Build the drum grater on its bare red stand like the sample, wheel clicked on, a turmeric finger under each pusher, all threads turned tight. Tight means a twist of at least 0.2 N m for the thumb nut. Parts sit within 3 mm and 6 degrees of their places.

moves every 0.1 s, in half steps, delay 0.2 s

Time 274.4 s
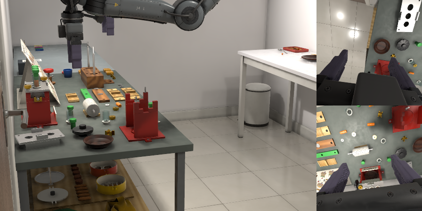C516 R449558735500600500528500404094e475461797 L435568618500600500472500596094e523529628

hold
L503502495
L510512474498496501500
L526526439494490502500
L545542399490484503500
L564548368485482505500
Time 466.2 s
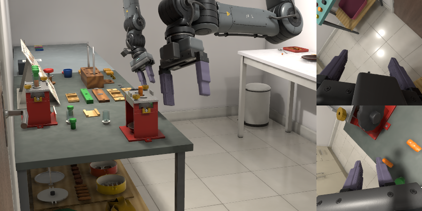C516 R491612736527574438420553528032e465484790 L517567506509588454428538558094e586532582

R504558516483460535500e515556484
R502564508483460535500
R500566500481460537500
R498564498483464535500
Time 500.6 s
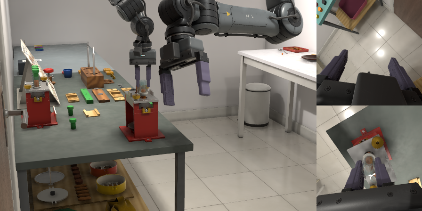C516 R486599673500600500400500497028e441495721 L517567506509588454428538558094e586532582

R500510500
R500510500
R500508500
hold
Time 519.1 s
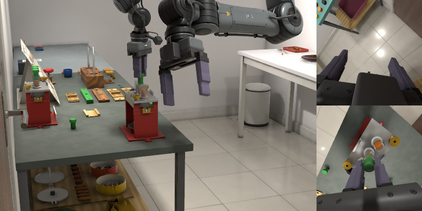C516 R483592682500600500452500412026e441493736 L517567506509588454428538558094e586532582

hold
hold
hold
R500500500500500500511
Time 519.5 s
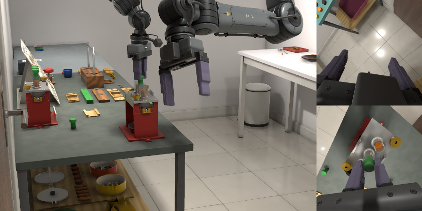C516 R483593682500600500452500412026e441494736 L517567506509588454428538558094e586532582

hold
hold
hold
hold
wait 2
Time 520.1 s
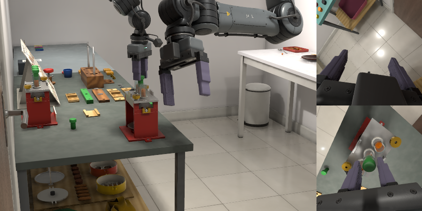C516 R483594682500600500452500412037e441494736 L517567506509588454428538558094e586532582

hold
R500478500500504500500
R496456500500508500507
R478450505500514500500
R456462509502518500500
R432504514502520500500
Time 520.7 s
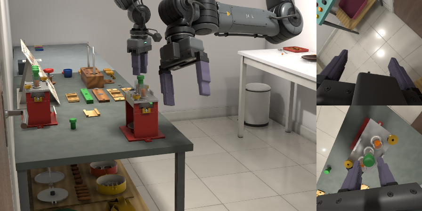C516 R483587682500600499449500414037e440492736 L517567506509588454428538558094e586532582

R416548517500518500500
R413568519500516500500
R410568517500516500500
R408568517498518500500
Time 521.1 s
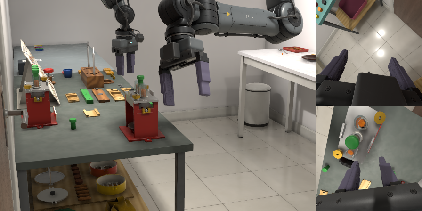C516 R465593686500600500436501423044e440488746 L517567506509588454428538558094e586532582

R409570519498518502500
R411570519500516502500
R410568515500516500500
R408568517500518500500
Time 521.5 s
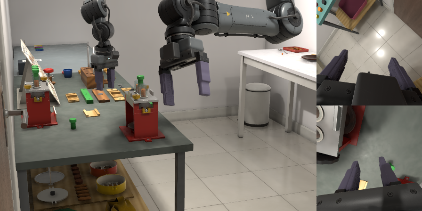C516 R447607690500600500427500431044e442491749 L517567506509588454428538558094e586532582

R411568519500518502500
R416566517498516502500
R422560514498514500500
R438544512500512502500
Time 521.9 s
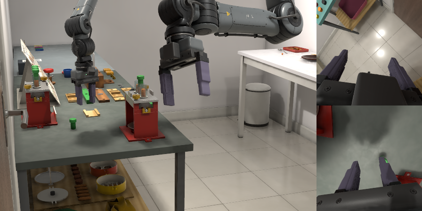C516 R428622693500600500419500441044e443497743 L517567506509588454428538558094e586532582

R458530509500508502500
R478514505
hold
R500500500
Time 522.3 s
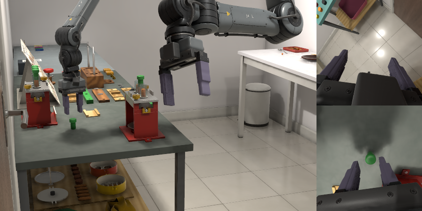C516 R416631696500600500415500448044e446503734 L517567506509588454428538558094e586532582

hold
hold
R500500502
hold
hold
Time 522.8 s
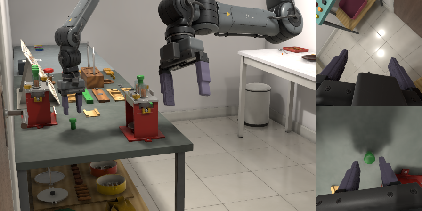C516 R416631696500600499415500447044e446504734 L517567506509588454428538558094e586532582

R500518500
R500536500
R502542498e517526457
R498536498e515520458
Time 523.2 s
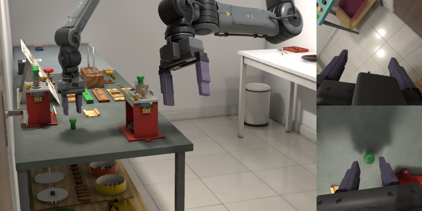C516 R416632696500600500415500447044e447505733 L516567506509588454428538558094e586532582

R496520498
hold
hold
R500500500500500500460
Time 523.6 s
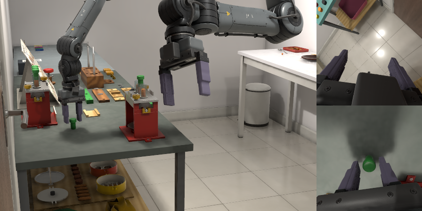C516 R416640696500600500415500447044e450509725 L517567506509588454428538558094e586532582

R500500500500500500460
R500500500500500500460
hold
R500500500500500500469
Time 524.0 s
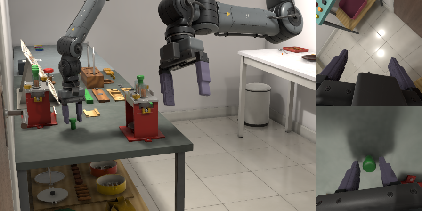C516 R416640696500600500415500447038e450509725 L517567506509588454428538558094e586532582

hold
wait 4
R516486496
R534468489
R551448482
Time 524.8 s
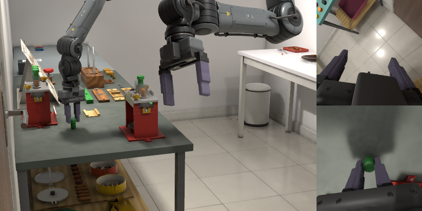C516 R416640696500600500415500447026e450509725 L517567506509588454428538558094e586532582

R567434478
R577426476
R583424473
R583422473
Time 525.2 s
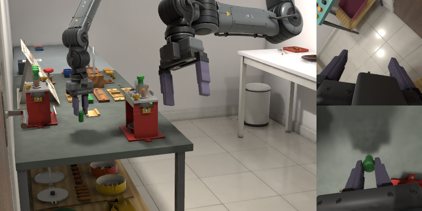C516 R426629692499600500415499448026e445501736 L517567506509588454428538558094e586532582

R583422473
R583422473502500498500
R583424471
R583424473
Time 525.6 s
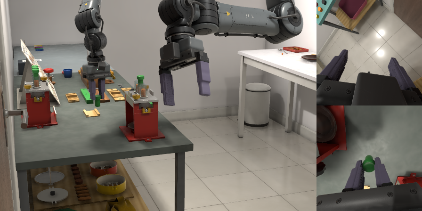C516 R444612687499600499415499447026e442493744 L517567506509588454428538558094e586532582

R583424473
R583424473
R583424473
R583422471e484472430
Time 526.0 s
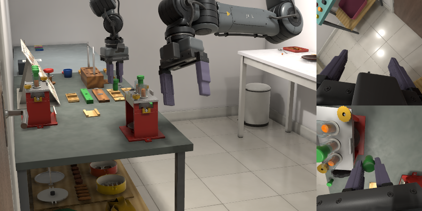C516 R462595681500600500415500448026e440490742 L517567506509588454428538558094e586532582

R579432474e479448407
R563480480e491472418
R548530487e506516448
R528548493
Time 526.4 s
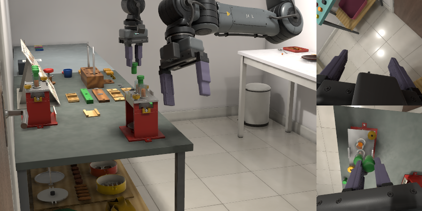C516 R482577674499600500415499447026e437483724 L517567506509588454428538558094e586532582

R508542498
R498524500
hold
hold
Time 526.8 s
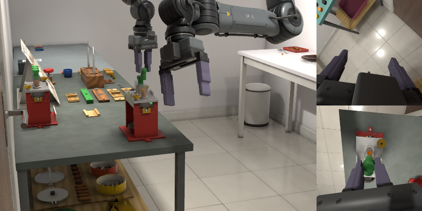C516 R486586673500600500415500448026e439488721 L517567506509588454428538558094e586532582

hold
R500502500
R500506500
R500508500
R500510500
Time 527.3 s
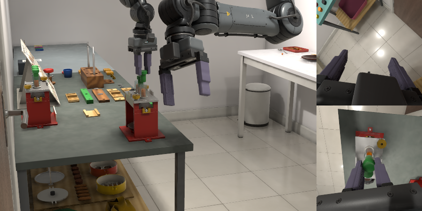C516 R486587673500600500415500448026e439489721 L517567506509588454428538558094e586532582

R500512500
R500512500
R500510500
R500510500
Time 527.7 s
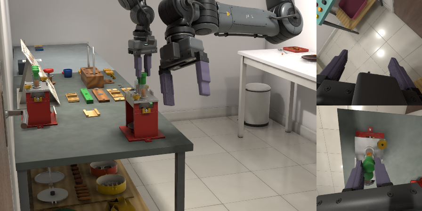C516 R486589673500600500415500448026e439490721 L517567506509588454428538558094e586532582

R500512500
R500512500
R500510500
R500508500
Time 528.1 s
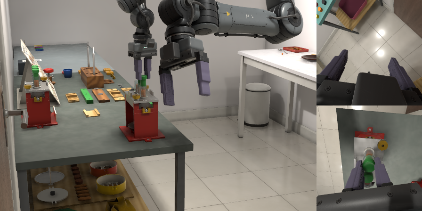C516 R486592673500600500415500448026e440491721 L517567506509588454428538558094e586532582

R500506500
R500502500
hold
hold
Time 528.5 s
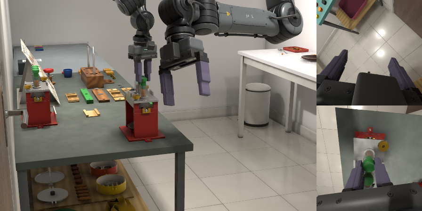C516 R486594673500600500415500448026e440492722 L517567506509588454428538558094e586532582

R500500500500500500510
hold
hold
hold
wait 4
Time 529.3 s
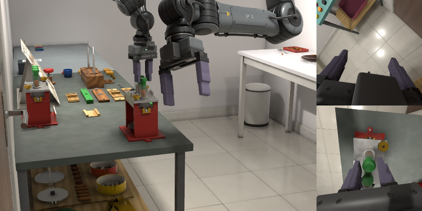C516 R486594673500600500415500448036e440492722 L517567506509588454428538558094e586532582

R500478500500502500500
R500454504500504500507
R501444526500506500500
R504454554500508500500
R505490582500508500500
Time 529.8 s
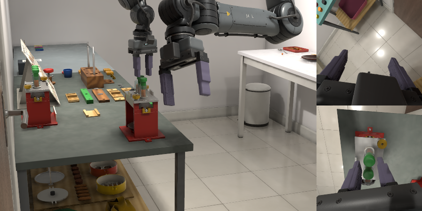C516 R486587674500600500414500449036e439490722 L517567506509588454428538558094e586532582

R507530600500508500500
R511550608500508500500
R509550610500508500500e528504617
R507550610500508500500e534492619
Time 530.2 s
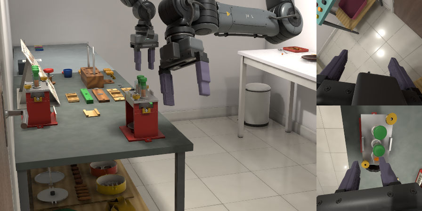C516 R488588692500600500411500455043e439488738 L517567506509588454428538558094e586532582

R507550608500508500500e548492629
R507550608500508500500e560490628
R507548608500506500500e568486616
R505548608500506500500
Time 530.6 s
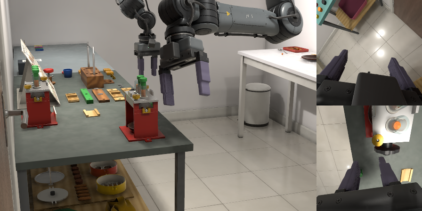C516 R490599716500600500408500460043e447488764 L517567506509588454428537558094e586532582

R507550608498508500500
R507552604498508500500e542486551
R507556598498508500500e533500533
R504572572498508500500
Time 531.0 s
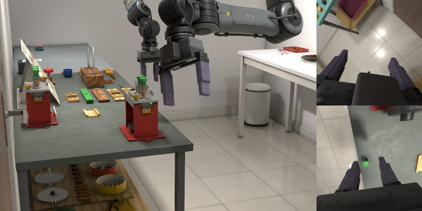C516 R492611743500600500406501466043e461484787 L517567506509588454428537558094e586532582

R501586540500506500500
R502574512500504500500
R502550502
R500526502500502502500
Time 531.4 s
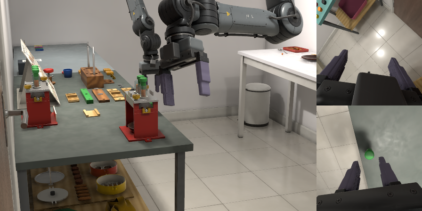C516 R492626754500600500404500470043e463490786 L517567506509588454428538558094e586532582

hold
R500500498500500500500
hold
R500502500
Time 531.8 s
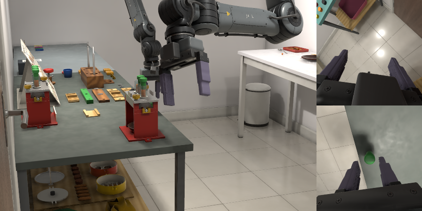C516 R493631754500600500404500472043e463495782 L517567506509588454428538558094e586532582

R500518500
R500534500
R500538500
R500534500
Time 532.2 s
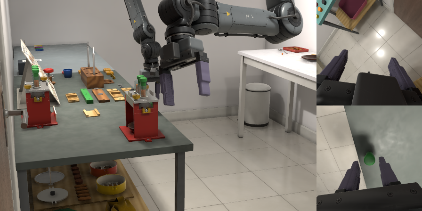C516 R492634754500600500404500471043e463497781 L517567506509588454428538558094e586532582

R500520502
R500506500
hold
R500500500500500500460
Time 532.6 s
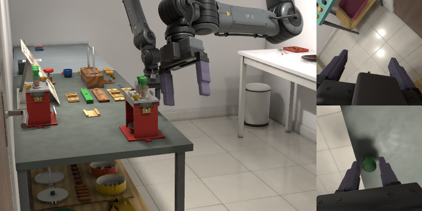C516 R492639754500600500404500471043e464502778 L517567506509588454428538558094e586532582

R500500500500500500460
R500500500500500500460
hold
hold
R500500500500500500467
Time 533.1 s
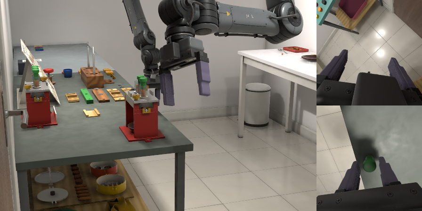C516 R492639754500600500404500471041e464502778 L517567506509588454428538558094e586532582

hold
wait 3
R495484482
R493464462
R488442440
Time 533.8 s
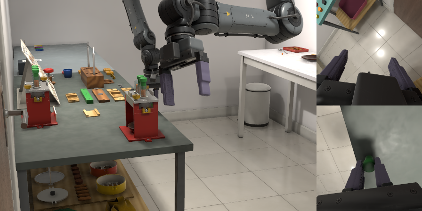C516 R493639754500600500404500471026e463501778 L517567506509588454428538558094e586532582

R486426426
R485416416
R485414412
R483414410
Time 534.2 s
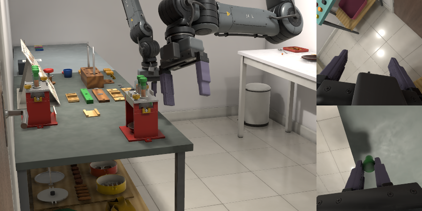C516 R490628742500600500404500471026e461496779 L517567506509588454428538558094e586532582

R483414410e469486469
R483416412
R483416412
R485414412
